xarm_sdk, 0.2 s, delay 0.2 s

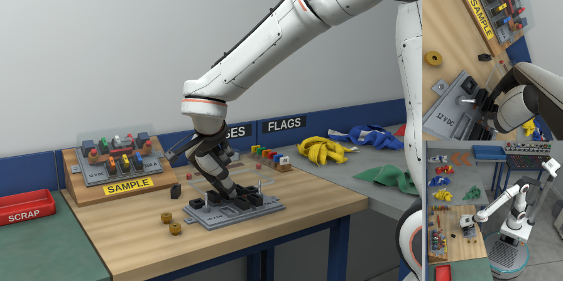R 401 -399 43, -43 -23 -87, 57 -82 -6, 19, tips 21 39 177, 21 94 178, 9 63 92, -14 60 82, -31 58 74. Base. Camera 310 536 415, 12 -96 -26, -99 -12 -2
arm.set_servo_cartesian([401.1, -399.3, 42.6, -175.9, 29.3, 36.7])
arm.set_gripper_position(116)
arm.move_thumb(21.3, 38.7, 176.7)
arm.move_index(21.2, 94.0, 178.3)
arm.move_middle(9.5, 63.1, 91.6)
arm.move_ring(-14.5, 59.6, 82.2)
arm.move_little(-30.8, 58.2, 74.3)
base.move(0.0, 0.0, 0.0)

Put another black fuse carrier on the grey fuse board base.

arm.set_servo_cartesian([401.6, -399.6, 42.9, -175.8, 29.2, 36.7])
arm.set_gripper_position(127)
arm.move_thumb(21.1, 37.4, 176.8)
arm.move_index(21.3, 96.1, 178.5)
arm.move_middle(9.5, 63.2, 91.9)
arm.move_ring(-14.6, 59.5, 82.0)
arm.move_little(-30.2, 58.2, 74.3)
base.move(0.0, -0.1, 0.0)
